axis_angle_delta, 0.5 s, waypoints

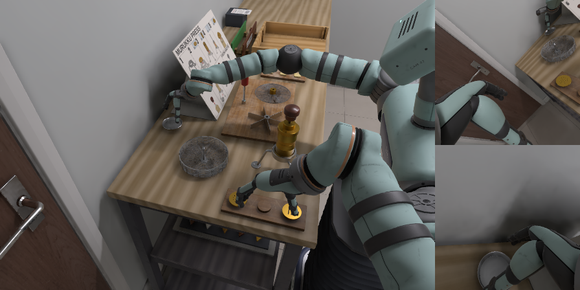R 792 -178 57, 26 31 -92, 76 -65 0, 81, tips 12 -11 103, 17 87 105, 3 90 105. L 381 260 240, 0 0 -100, -100 0 0, 81, tips 13 10 103, 18 -89 104, 3 -90 105. Base. Camera 369 609 709, 22 -70 -68, -96 -29 -2

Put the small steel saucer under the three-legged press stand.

right position: -0.1 0.0 -4.1; rotation: 0.63 -0.77 -0.01 0.5; thumb: 0.0 0.0 0.0; index: 0.0 0.1 0.0; middle: 0.0 0.0 0.0
left position: 0.0 0.0 0.0; rotation: 0.16 0.98 -0.06 0.1
